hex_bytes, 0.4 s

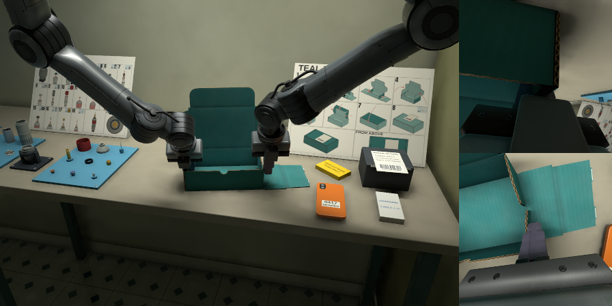R 99 487 844, 1 94 34, 100 -1 -1, 0. L -130 511 907, -2 81 59, -100 -1 -1, 13. Base. Camera 543, -1 46 89, 100 2 0

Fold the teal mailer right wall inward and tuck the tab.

821625816800800800FF1800800800800800800FEB800800800
